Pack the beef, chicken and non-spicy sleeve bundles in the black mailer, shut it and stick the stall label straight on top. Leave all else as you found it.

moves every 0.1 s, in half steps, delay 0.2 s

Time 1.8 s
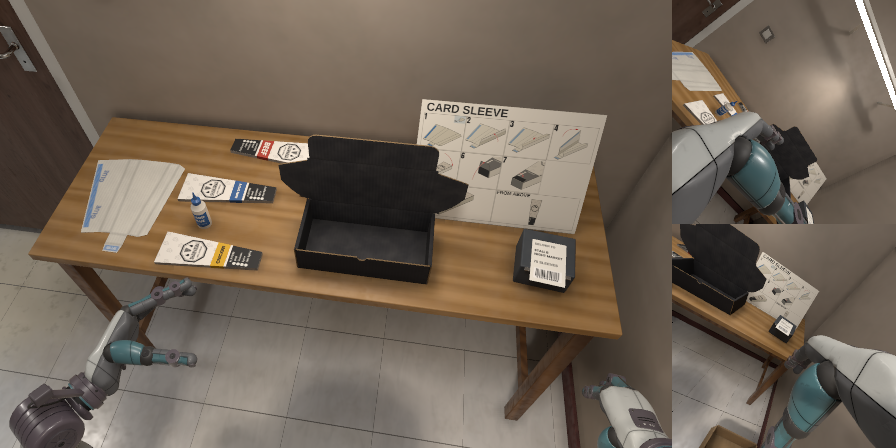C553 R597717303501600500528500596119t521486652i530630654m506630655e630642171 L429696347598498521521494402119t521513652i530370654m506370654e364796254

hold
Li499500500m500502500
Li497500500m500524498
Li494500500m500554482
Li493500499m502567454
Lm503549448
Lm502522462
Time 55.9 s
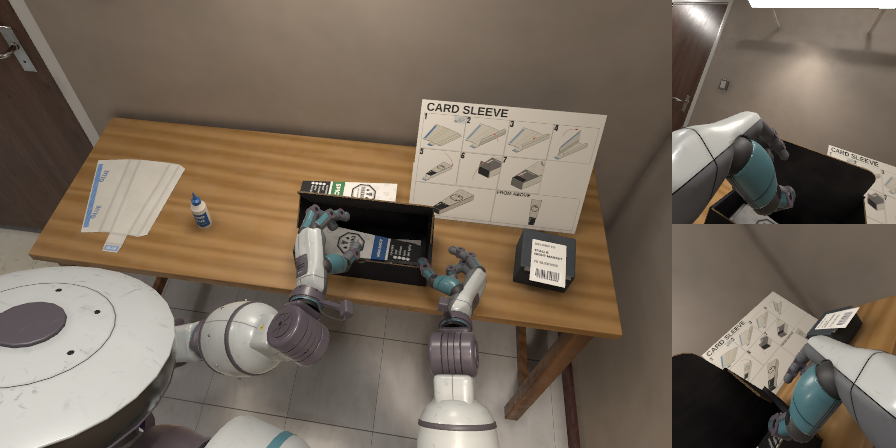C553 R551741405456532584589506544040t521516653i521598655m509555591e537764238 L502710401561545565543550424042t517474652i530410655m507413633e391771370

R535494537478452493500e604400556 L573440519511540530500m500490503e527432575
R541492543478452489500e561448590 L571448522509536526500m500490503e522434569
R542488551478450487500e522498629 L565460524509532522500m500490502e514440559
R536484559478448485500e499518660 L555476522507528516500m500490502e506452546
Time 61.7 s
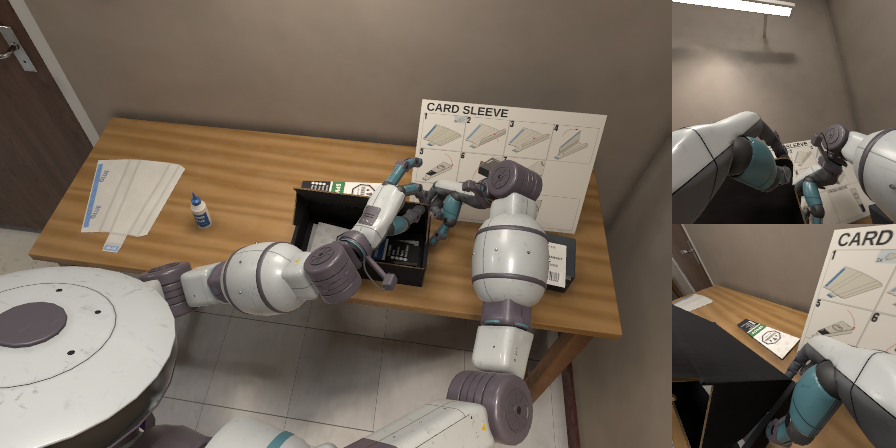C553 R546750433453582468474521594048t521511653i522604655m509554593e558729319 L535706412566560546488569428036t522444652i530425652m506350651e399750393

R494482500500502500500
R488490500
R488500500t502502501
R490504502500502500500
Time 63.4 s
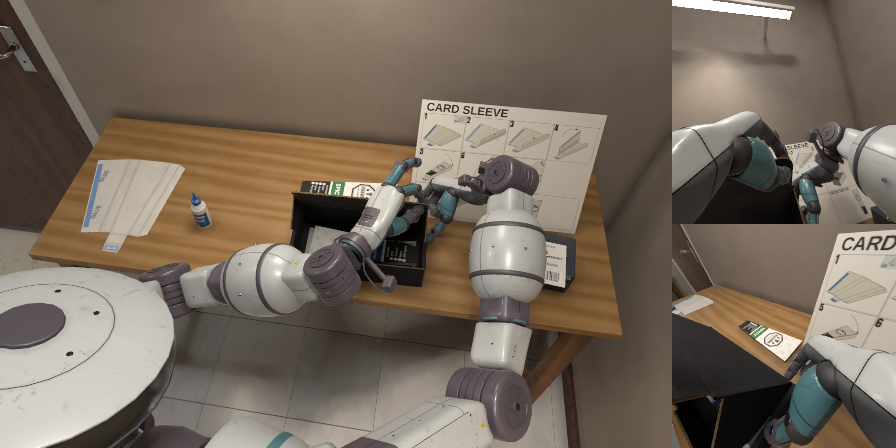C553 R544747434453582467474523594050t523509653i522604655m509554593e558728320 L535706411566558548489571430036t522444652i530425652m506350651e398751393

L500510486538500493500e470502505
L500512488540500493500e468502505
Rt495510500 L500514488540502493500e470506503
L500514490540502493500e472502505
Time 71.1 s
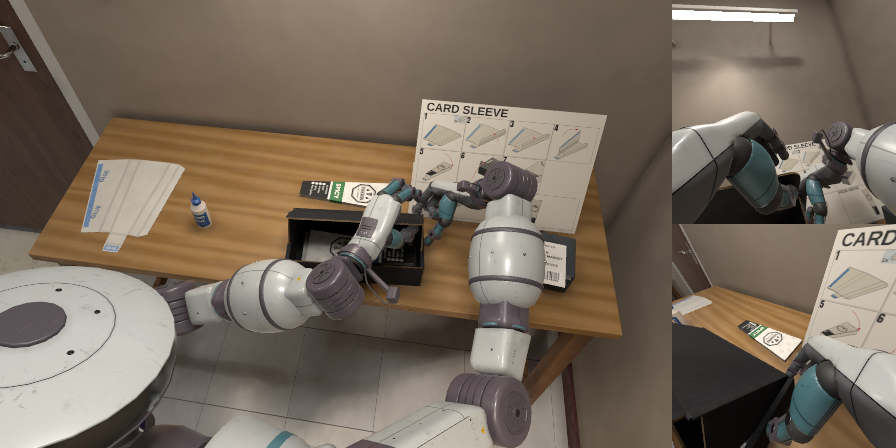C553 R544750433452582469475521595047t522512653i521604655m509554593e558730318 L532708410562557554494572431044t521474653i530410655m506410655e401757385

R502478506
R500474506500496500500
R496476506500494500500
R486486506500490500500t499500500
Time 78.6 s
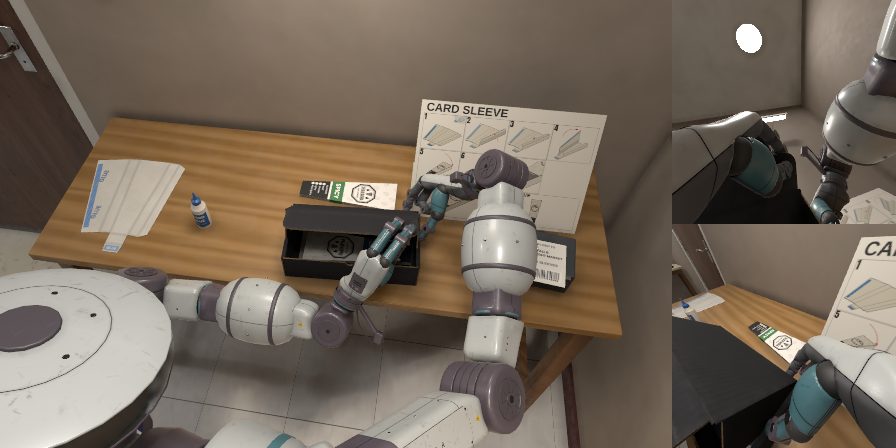C553 R539746434455582464467522592048t523513654i521608654m509554593e556728324 L529720406565488575502599514000t528439646i531422653m506427649e381754393

Ri502485500
hold
Ri502486500
Ri503486500
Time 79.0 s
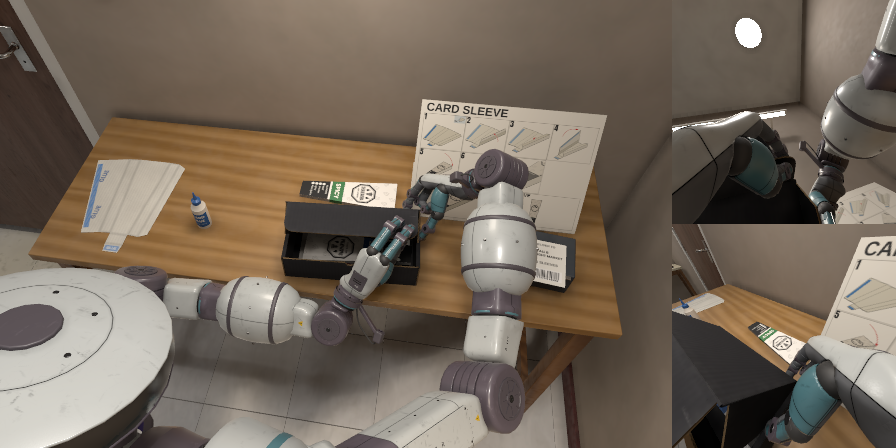C553 R539746435455582465467522592049t523511654i521606654m509554593e556728324 L529722408566490575501599512000t528441647i531424652m506425649e381754393

Ri503485500 L504514512494500500500m500513495
L506520514490500502500i499517493
L506524514486500502500
Ri502485499 L505526516484500501500
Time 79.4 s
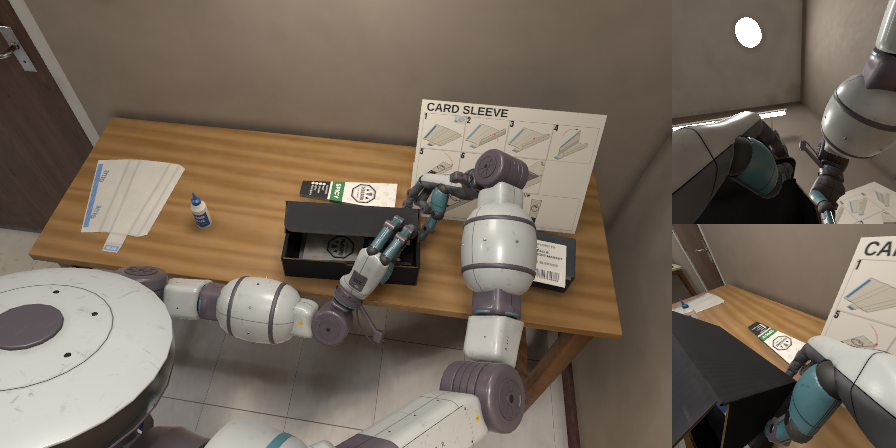C553 R539746435455582465467522592048t523511654i522606655m509554593e556728324 L529723408566491575501599511000t527441647i531424652m506424649e381754393

L505526518482500503500
Ri502484499 L505526520482502503500
Rt497503499 L505524520484502503500
L505524520486502502500
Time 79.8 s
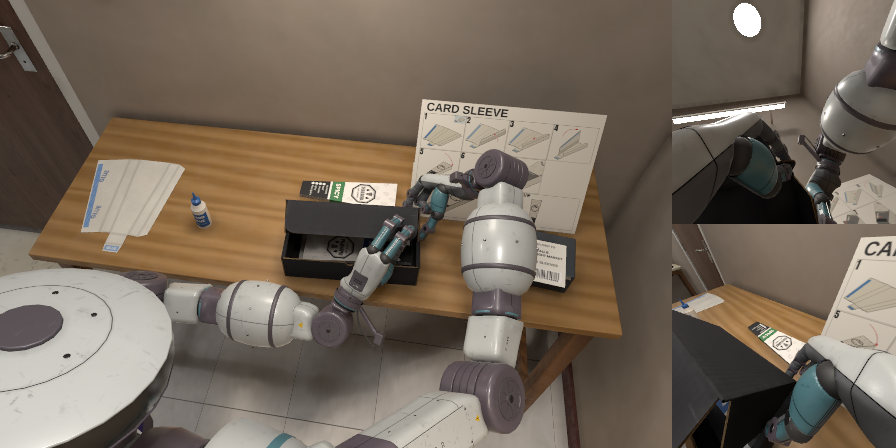C553 R539746435455582465467522592048t523512653i521606654m509554593e556728324 L529725409565497576500600503000t526442648i531424652m506419650e381756391

hold
Rt497504500i503483500
Lt503474485m500513496
Lt500497497i498508500m500493500
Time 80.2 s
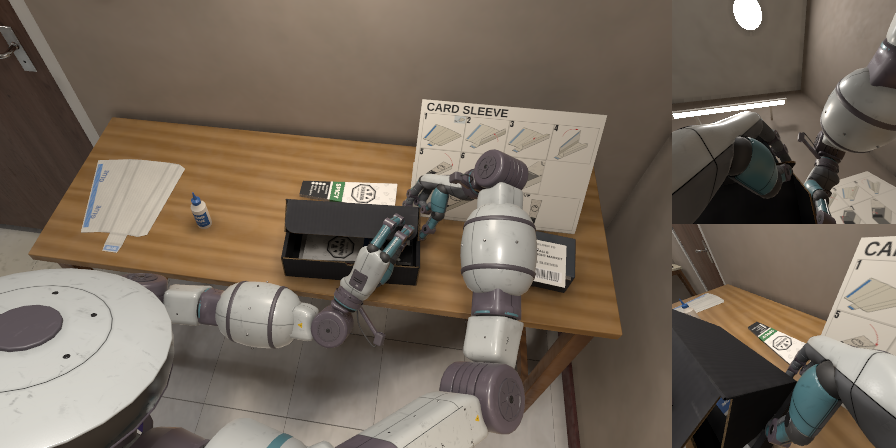C553 R539746435455582465467521592049t523511653i521605654m509554593e556728323 L529725409566499575501600500001t526442648i531424652m506417651e381756390

Ri502482499 Lt499516502m500489500
Lt496527506i497508500m501483504
L504510510494500502500t498528505i498508500m501483504
Ri501487499 Lt497528502i499508499m501482503
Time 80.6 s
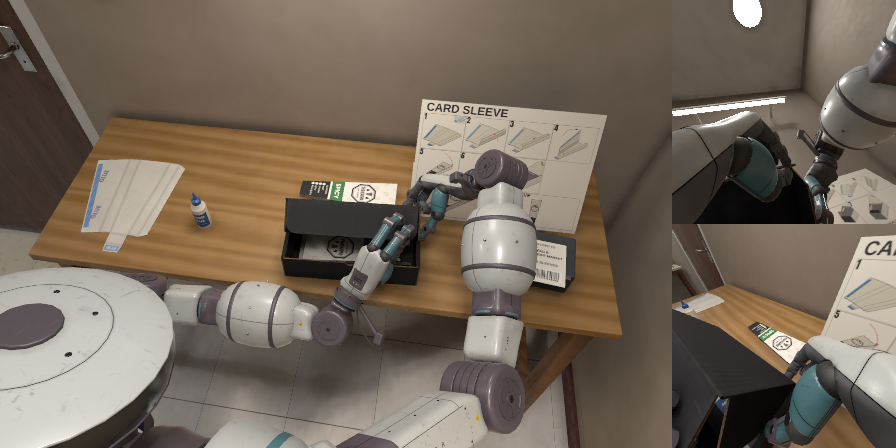C553 R539746435455582464467522592047t523510653i522602655m509554593e556728323 L530727410566501575500600499013t524452650i530426653m506409651e381757390

Rt496506501 Lt497526499i501508499m500482501
Ri501488500 Lt497518499i502508499m500482500
Ri501489500 L502506504t498509500i502508499m500482499
L504506504t499502500i502508499m500482498
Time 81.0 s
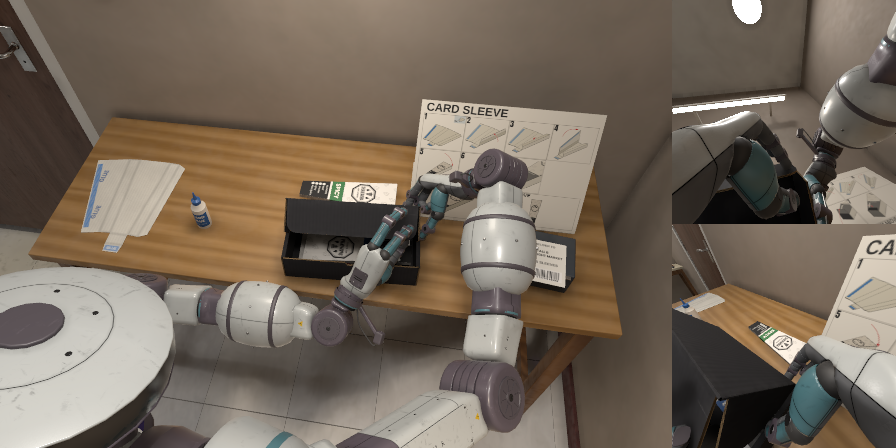C553 R539746435455582464467522592047t523511653i522601655m509554593e556728324 L530727411566502575500600497057t520485653i529430654m507386655e380757390

Ri502491499 Li500508499m500482497
Rt497505500i501491499 Lt500499500i499505499m500482496
Ri501492499 Li497502499m500483495
Li498492501m500489496
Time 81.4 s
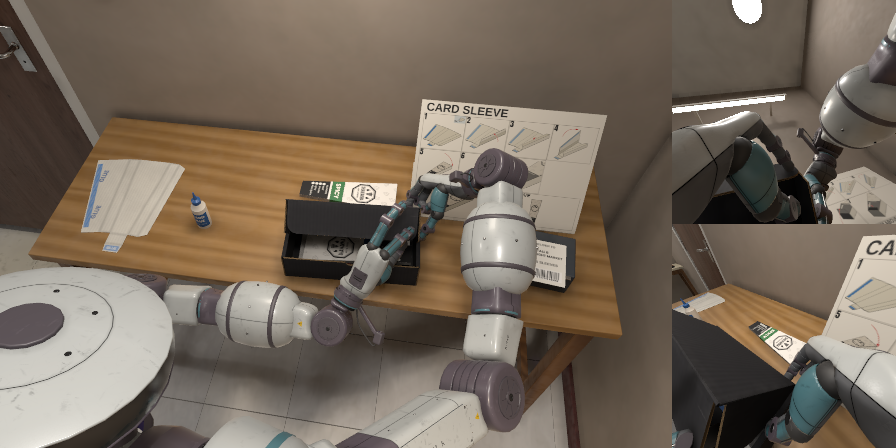C553 R539746435455582464467522592046t523511654i522601655m509554593e556728324 L530727411566502575500600497071t519490653i532436655m507363653e380757390

Ri501493500 Li497492501
Rt497505500i501493500 Li497492501
Ri501494500 Li498494500
Li501500499
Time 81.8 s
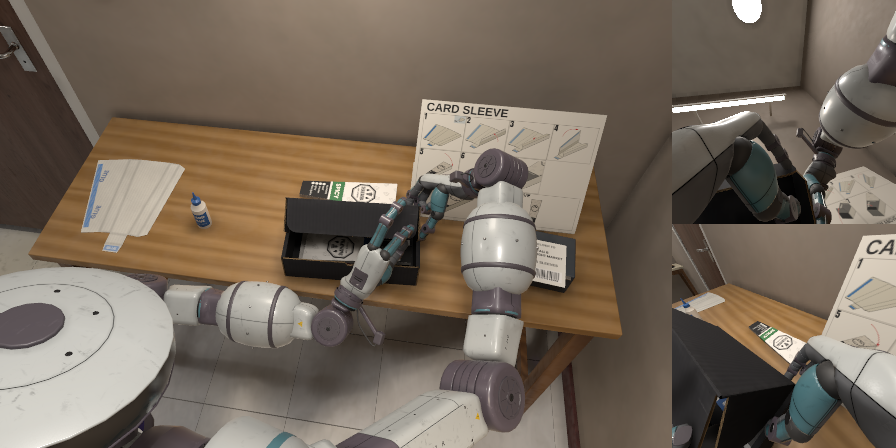C553 R539746435455582464466522592046t523512654i522601655m509554593e556728324 L530727410566502575500600497081t519490653i528428656m507349649e380757390

Rt497504499i500494499
Rt498504499i500495499 Li502504499
Ri500495500
Ri500496500 L502506504496500502500
L500506504490500502500
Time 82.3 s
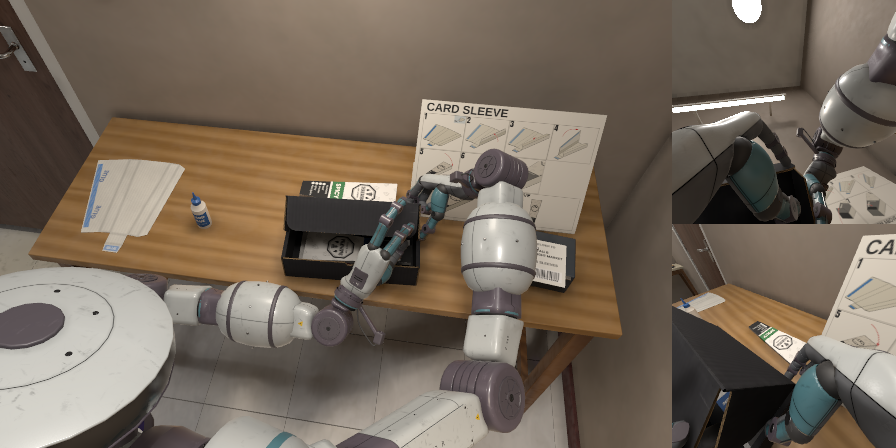C553 R539746435455582464466522592046t523512653i522602654m509554593e556728324 L530727411566502575500600497083t519490653i529424656m507349648e380757390

Ri500496500 L500506506484500503500
L500508506478498503500e498508492
Ri500497500 L500506508476498503500
Rt498503501 L500504510478498503500
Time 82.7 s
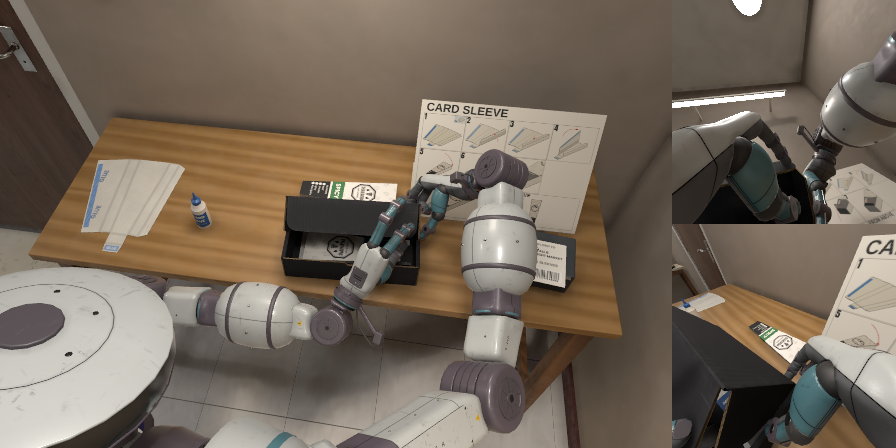C553 R539746435455582464466522592046t524512653i522602654m509554593e556728324 L530728411566507575499600491083t519490653i530424656m507349648e380758389

L500502510482500503500
Ri500497500 L500504510486500504500
L500504510490498502500
hold
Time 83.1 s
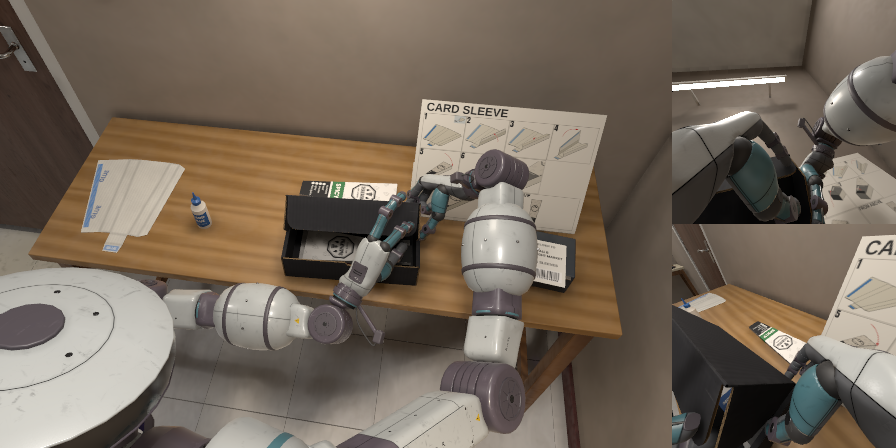C553 R539746434455582464466522592046t524513653i522603654m509554593e556728324 L530728411566519573498597477083t519490653i530423656m507349648e380759388

Rt498502500i500497500 L502504504492500502500
L500498500484500503500
Ri500498500 L500492498474498503500
Rt498502500 L498486494468498505500e518506491
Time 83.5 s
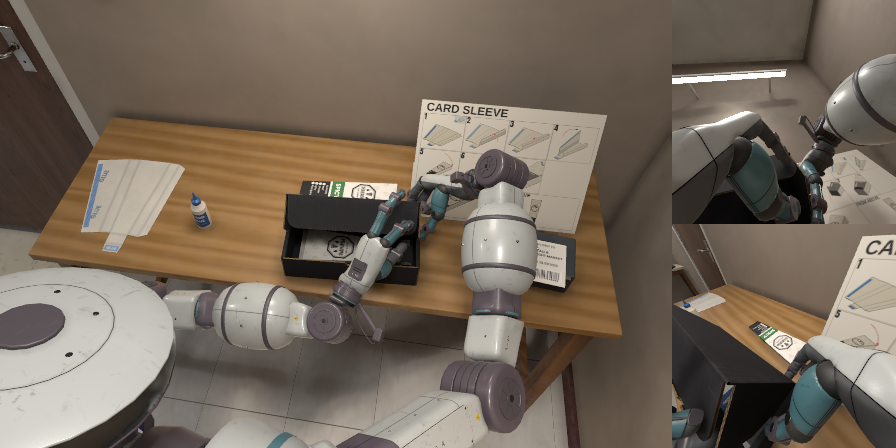C553 R539746435455582464466522592046t524512653i522603654m509554593e556728324 L529728412566523572497596472083t519490653i530423656m507349648e381759387

L498484490464500505500e520504493
L498482490462500505500e526504491
Rt498501500 L498484488460500505500i500502499e532506487
L498488486460498507500e535504485
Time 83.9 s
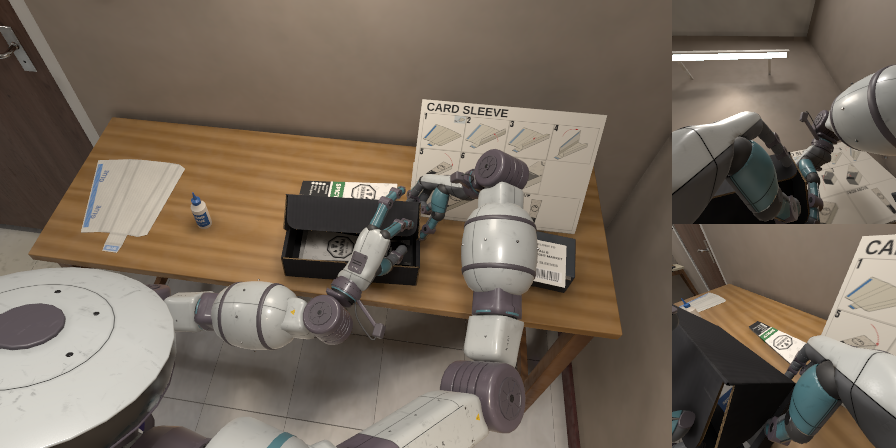C553 R539746435455582464466522592046t524512653i521603654m509554593e556728324 L529725410565539566495588453083t519490653i530425655m507349648e384761385

L499490484460498507500e539504485
Ri500499501 L499490484460500505500i501500499e541504485
L499488484462500505500e543502485
L500486486462500505500e547500486
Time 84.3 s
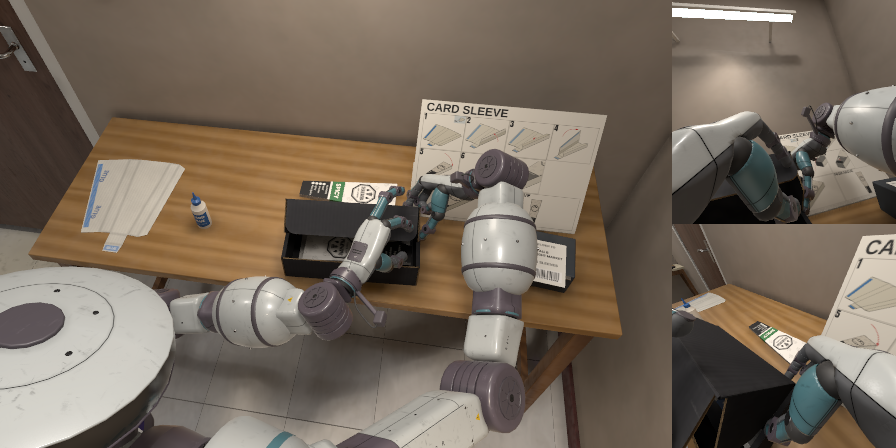C553 R539746435455582464466522592047t524512653i521603654m509554593e556728324 L528722406563558552493571430082t519490653i530426655m507349648e390761383

L500486488464500505500e549496486
L500488490466498505500i501501499e547496486
L500488492472498505500
Ri500500499 L500490494480500503500i501500499
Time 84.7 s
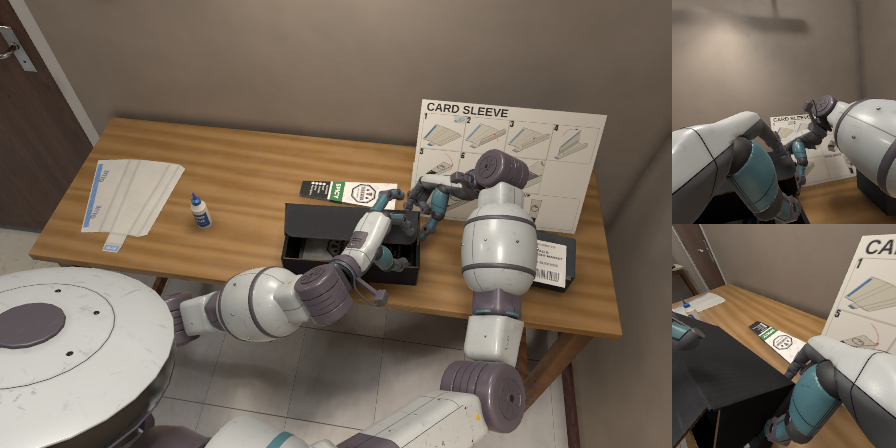C553 R539746435455582464466522592047t524512653i521603655m509554593e556728324 L528720402562571534491549413082t519490653i531425654m507349648e399762380

Rt497501500 L500496498488500502500
hold
Rt497500501
hold
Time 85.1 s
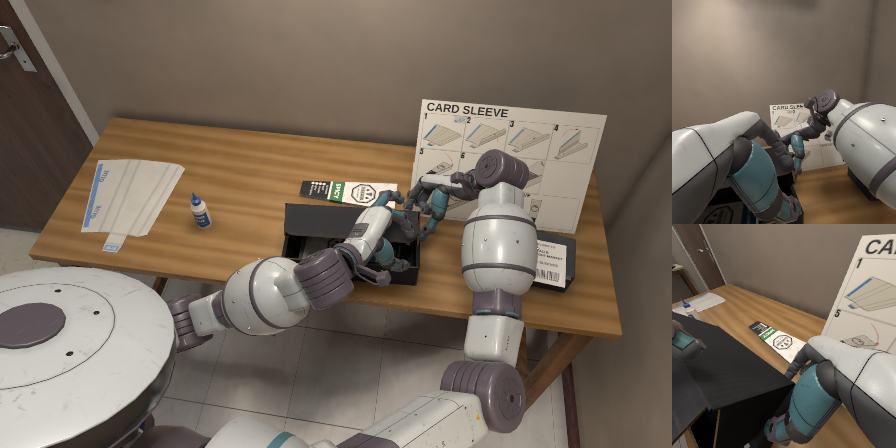C553 R539746435455582464466522592047t524512653i521604655m509554593e556728324 L528719400560577522490535407082t519490653i532426653m507349648e405761378

Li501500499
hold
Rt497500500
Ri500501500 L502502502
hold
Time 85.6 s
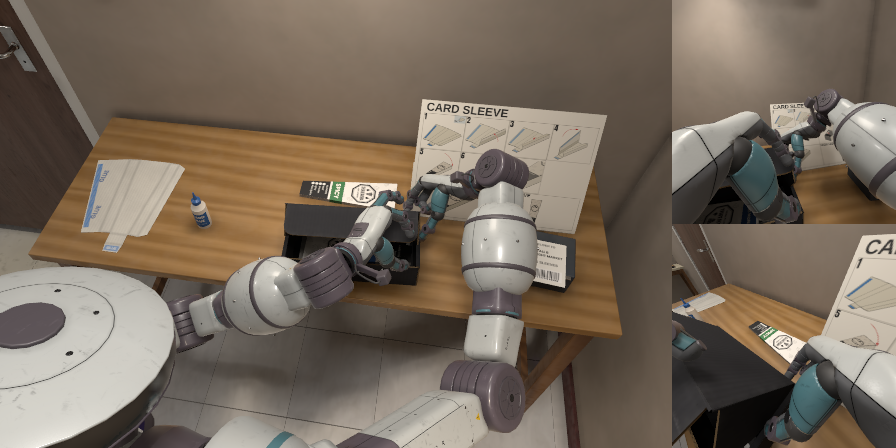C553 R539746435455582464466522592047t524512654i521604654m509554593e556728324 L528719400560577522490534407082t519490653i533426652m507349648e406761378

Rt497500499 Li500500499
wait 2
L498514496
L496530492
L498544500i501500499e472516493
Rt496501500 L501546516
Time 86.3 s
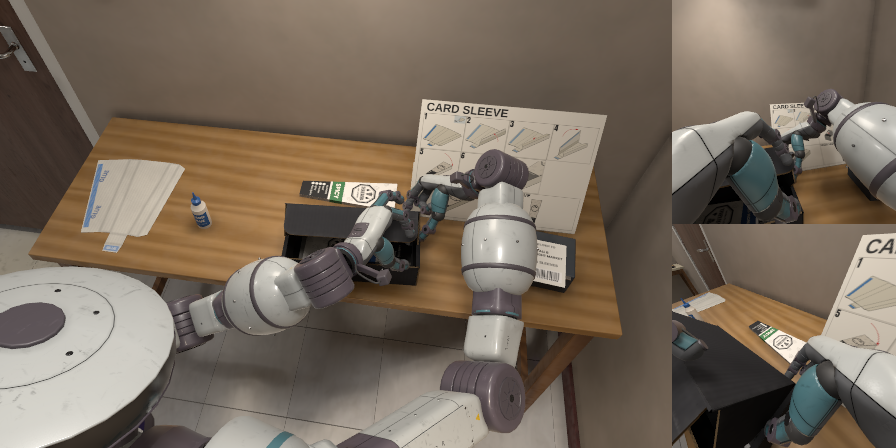C553 R539747435455582464466522592048t524511653i521604654m509554593e556728323 L528719400560577522490534407082t519490653i533426651m507349648e405762377

L503548528
L505546530
Rt496501501 L503548526
L501550522e472508497
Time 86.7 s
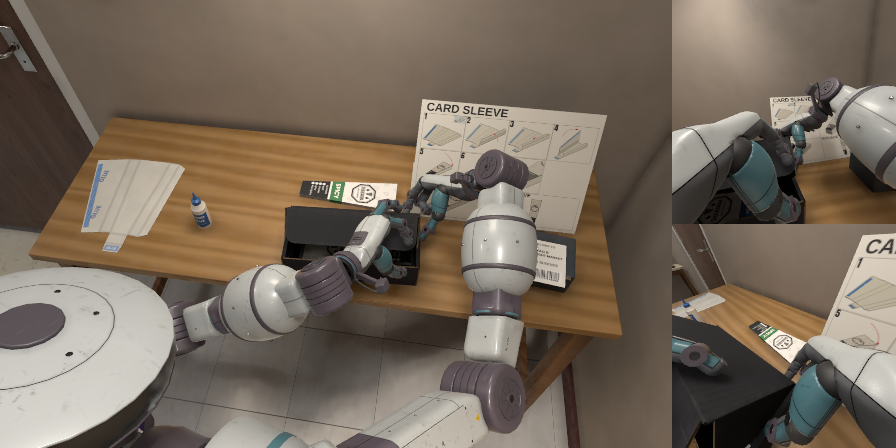C553 R539747434455582464466522592048t524511653i521605654m509554593e556728323 L528728402560577522490534407081t519490653i534427649m507349648e400765376

L502556514500500500500
Ri500498500 L502558508502500500500
Rt497500500 L500554502508500500500m499500500
Ri501496501 L502552502510500500500m498503501
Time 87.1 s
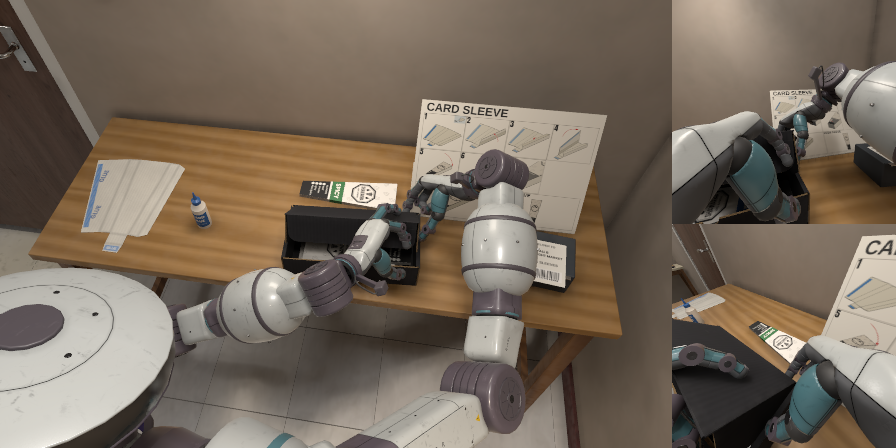C553 R539746434455582464467522592048t523512654i521606654m509554593e556728323 L528737405560576522490535407081t519490653i534429649m507349648e394767375

Ri501494501 L502544504508500500500m496506502e476510493
Ri502493501 L502536508506498500500m495510503e482506497
Ri502492501 L504526510500498500500m494513505
Lm493515506
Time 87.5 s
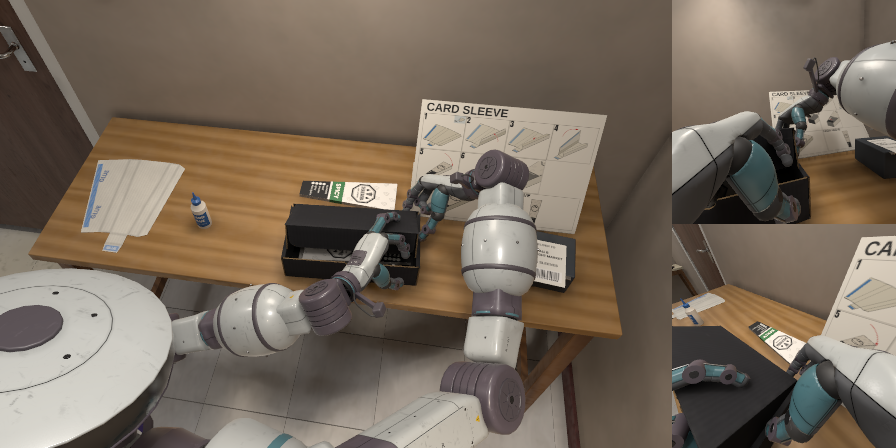C553 R539746434455582465467522592049t523512654i520608654m509554593e556728323 L528744404561573530490545412083t519490653i534429649m508345646e389770372

Ri502491500 Lm493516506
Ri502491500 Lm493516506
Ri502490500 L502516510488500502500m494517506
Ri502490500 L502514502484500499500
